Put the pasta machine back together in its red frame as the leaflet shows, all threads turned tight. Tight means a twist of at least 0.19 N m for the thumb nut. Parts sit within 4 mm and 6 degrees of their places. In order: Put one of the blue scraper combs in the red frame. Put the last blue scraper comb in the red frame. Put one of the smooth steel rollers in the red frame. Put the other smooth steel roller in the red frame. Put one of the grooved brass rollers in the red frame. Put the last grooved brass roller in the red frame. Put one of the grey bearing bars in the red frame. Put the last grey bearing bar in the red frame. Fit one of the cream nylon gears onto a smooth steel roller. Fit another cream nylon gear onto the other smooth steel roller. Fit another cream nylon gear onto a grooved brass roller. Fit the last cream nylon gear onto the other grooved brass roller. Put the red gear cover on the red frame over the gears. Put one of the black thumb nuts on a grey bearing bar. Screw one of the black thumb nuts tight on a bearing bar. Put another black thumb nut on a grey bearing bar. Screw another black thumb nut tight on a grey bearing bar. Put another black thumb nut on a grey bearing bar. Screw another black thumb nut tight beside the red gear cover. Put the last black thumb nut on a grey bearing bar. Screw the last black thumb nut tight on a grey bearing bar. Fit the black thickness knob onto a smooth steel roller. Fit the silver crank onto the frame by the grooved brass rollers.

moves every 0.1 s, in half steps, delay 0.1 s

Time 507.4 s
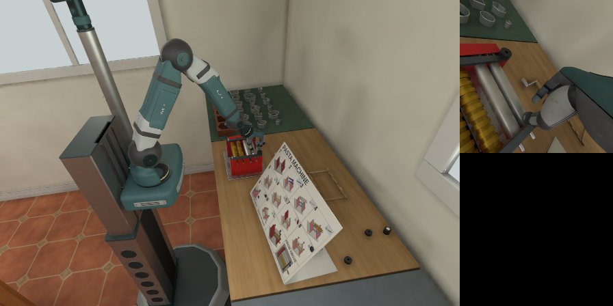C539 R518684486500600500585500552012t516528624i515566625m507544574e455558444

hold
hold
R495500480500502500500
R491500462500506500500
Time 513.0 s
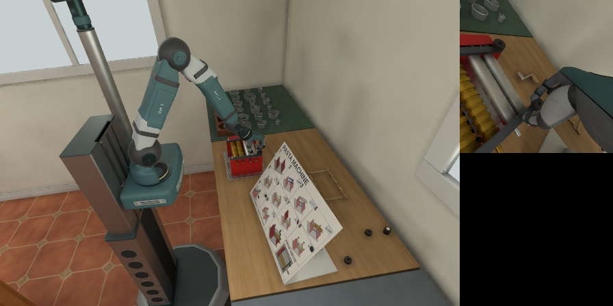C539 R518684480501600500588500547013t516528624i520568626m507544574e455556441

R551502472501506502500i494497499
R528500509501498502500i497497499
R495500551500490500500i499499500
R476500560499486498500
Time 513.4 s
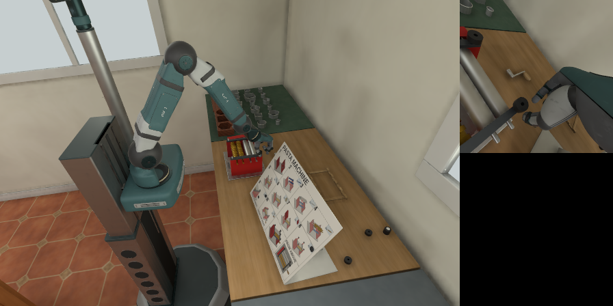C539 R526684479500600500589500545013t514527624i515566625m507544574e458558441

R464500540502488499500
R456500523502492499500t518505502
R463498502500498500500t517508501
R481500469500506500500t505503500
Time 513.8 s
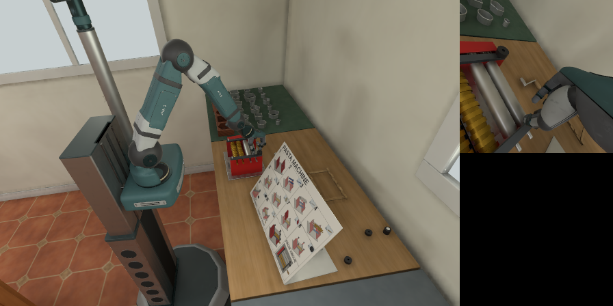C539 R518684486501600500585500552014t515526625i515566626m507543574e456558444

R505500445501512502500t499500500
R524500442500514500500
R539502453498514501500i499497499
R550502456500512500500i497493498
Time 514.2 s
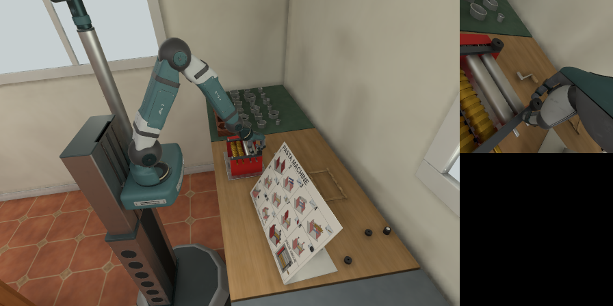C539 R519684479501600500589499546016t516528625i518574627m507544574e455556441

R540500486500504500500i499491498
R521498530500496500500i499498500
R495500554498490501500
R480500547500488500500i500501500
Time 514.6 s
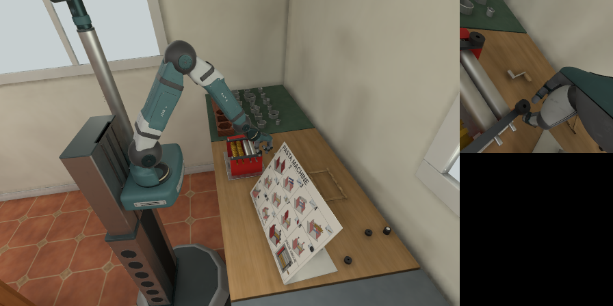C539 R526685479500600500589500545014t512525625i515565625m507543574e458558441

R475500517t508503500
R478500491500502500500t514504500
R487498486t517505500
Rt509504499
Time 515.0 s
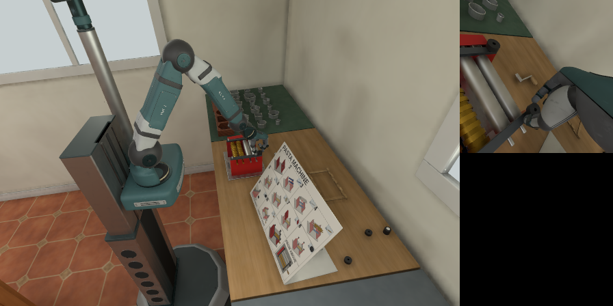C539 R521684481500600500588500548013t514526624i515566625m507544574e457558442

R501500493t501501500
R500502496t498499500
R499500498499498498500i500499500
R500500500494490496500i499500500
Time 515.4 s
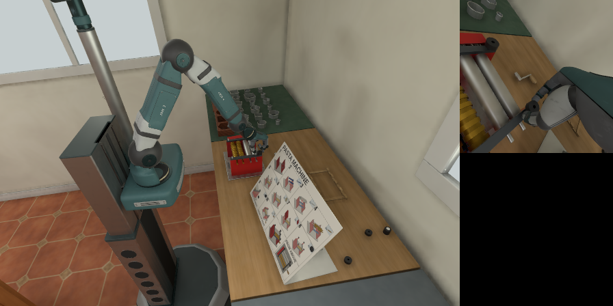C539 R521684480500600500588500548012t517528624i515566625m507544574e456557441

R498502501488480493500t499498500i500501500
R497502504486474489500i500502500
R497502504485472487500
R499500503485472487500
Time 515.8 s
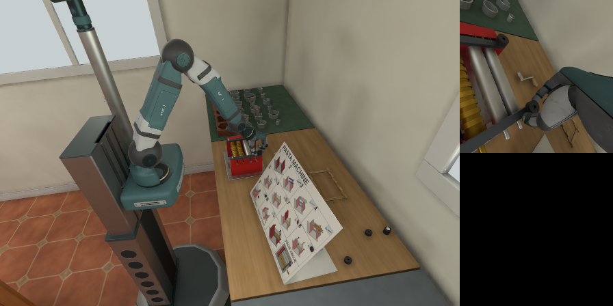C539 R521685481507599492580499560014t516526624i515567625m507544574e456557442

R496500502485472487500
R495500503484472485500
R496502502486474485500
R496502502486474485500
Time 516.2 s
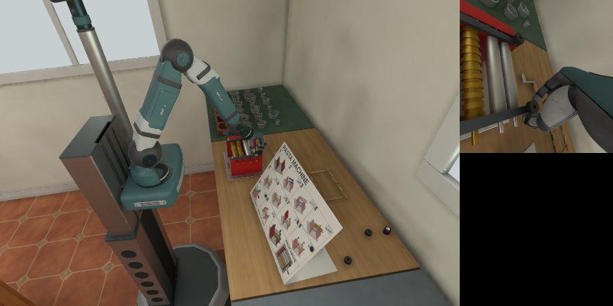C539 R521685481520597483566499575015t516526624i515568625m507544574e456557443

R496502502487474482500
R495500503487474482500
R494502501489476481500
R496502500489478481500
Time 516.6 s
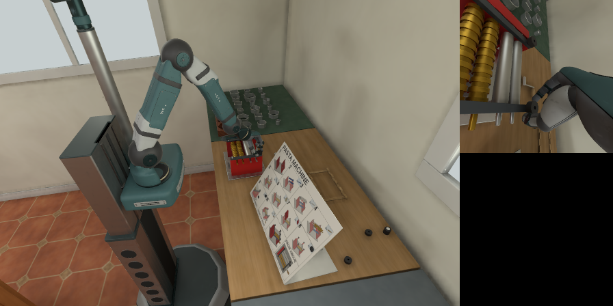C539 R521685481536591479551500586015t516526624i515568625m507544574e456558443

R496502500490482483500
R498500501495488489500
R500500500498496496500
R500500500
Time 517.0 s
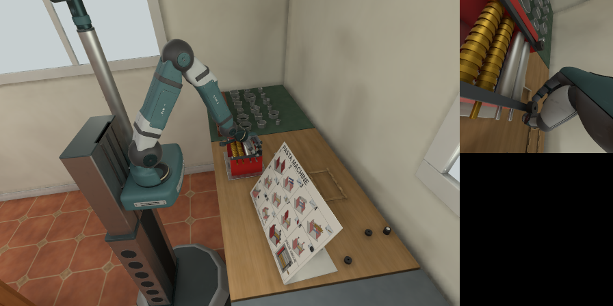C539 R521685481547586479541500591015t516526624i515568625m507544574e456558444

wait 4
R501500502
hold
hold
hold
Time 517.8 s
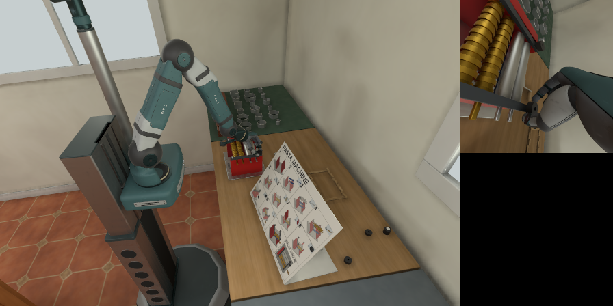C539 R521685481547586479541500591015t516526624i515568625m507544574e456558445

Rt500504500i500496500
hold
Ri500495500
Rt499498500i500495500
Rt499500500i500499500
Rt501513497i502488496m500500499
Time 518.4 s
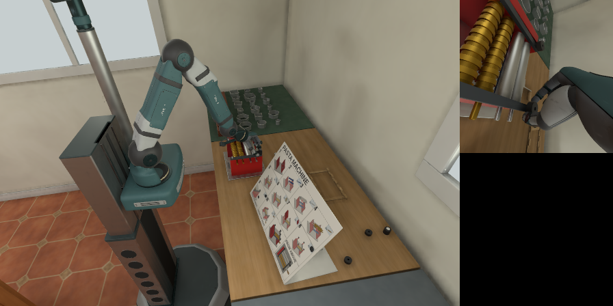C539 R521685481547586479541500591012t515527624i515564626m507544574e456558445

Rt502527491i504477490m500500497
Rt504534486i506469485
R502500499502504504500m500500497
R504498498506512513500t503532486i506470485m500500497
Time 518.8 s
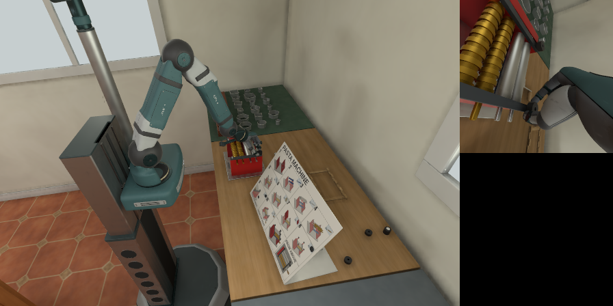C539 R521685481546586479541500591007t516530624i515561625m507544571e456558445

R506498499510520517500m500500497
R508498498512526521500m500500497
R507496497514526520500t504532486m500500497
R507498497513526518500
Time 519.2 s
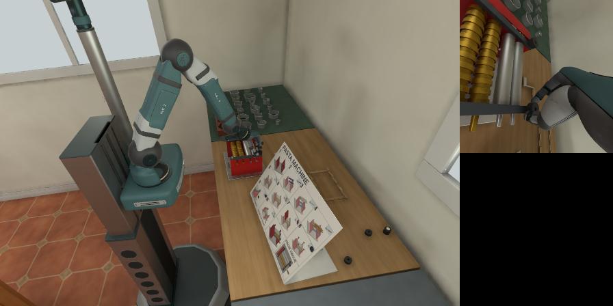C539 R521685481532593480554500584007t514530624i516561624m507544568e456558444

R507498497510520513500m500500497
hold
R505498496501504502500
Rt508533486i505471487m500501498
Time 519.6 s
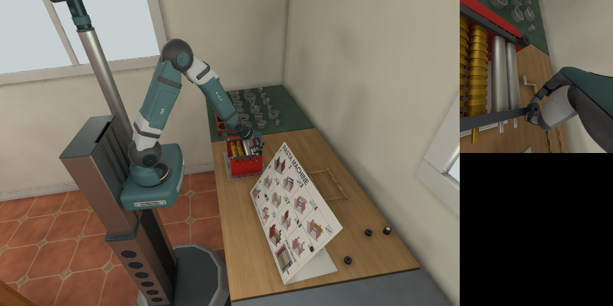C539 R521685481523596482563500578007t512530624i516560624m507544564e456558443

hold
R505498496501504502500
R505498496504508505500
R506498495505512506500
R506500493505512506500t508533485i504472486
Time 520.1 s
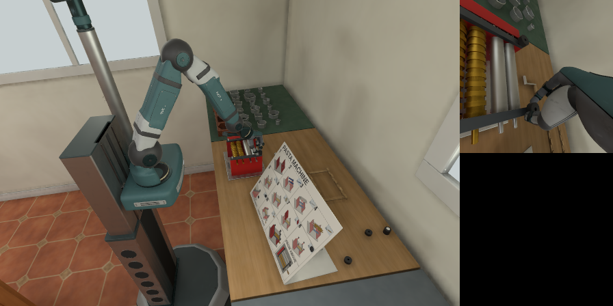C539 R521685481521596483564500576007t513530624i517560625m507545563e456558443

R506500493505510506500
hold
Rt510533485
R504500494500502500500
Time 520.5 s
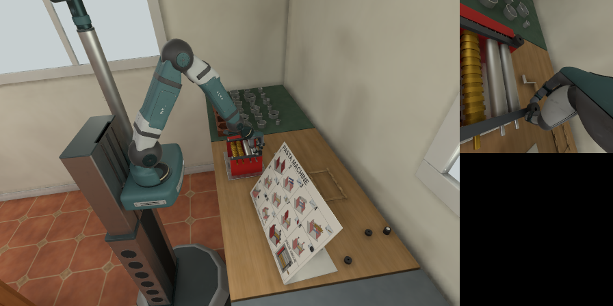C539 R521685481516597485569500572007t512530624i517560625m507545563e456558443

hold
R506500493502506504500
R506498493505512506500
R507498492509518509500
R507500492511522510500t511533485
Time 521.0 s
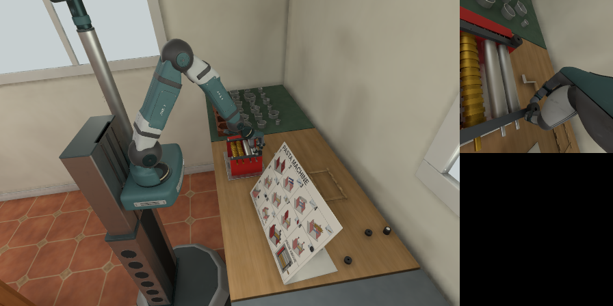C539 R521685482514598486571500570007t513530624i517560625m507545563e456558443

R507500492510518506500
hold
hold
R505500491504508503500
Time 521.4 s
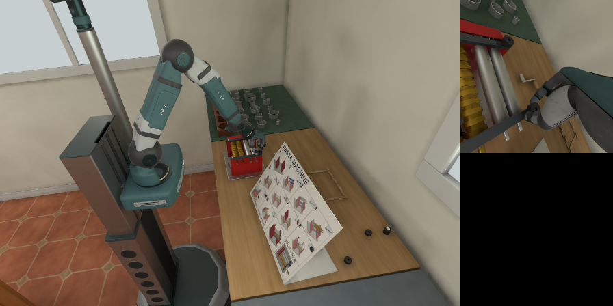C539 R521685482508599491578499562007t513530624i518560625m507545563e456558443

R506500490505512506500
R506500490507514506500t513534485
R506500490506512504500
R506500490504510503500
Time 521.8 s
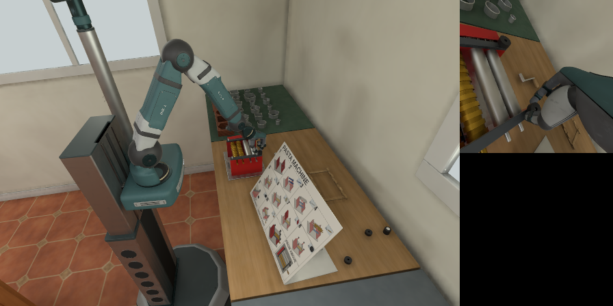C539 R521685482505600493582500558007t513530624i518560625m507545563e456558442

hold
hold
Rt511526491i502479491
Rt504509498i500493498
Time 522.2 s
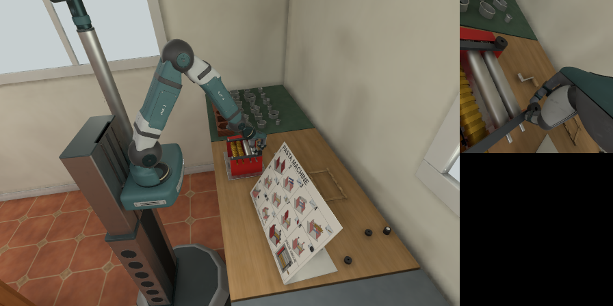C539 R521685482504600495583500555007t513530624i518560625m507545563e456558442

Rt500499500i499501500
R504500494500502500500t499497500i499503500
Rt500496500i499504500
Rt502495500i499507500m500499505
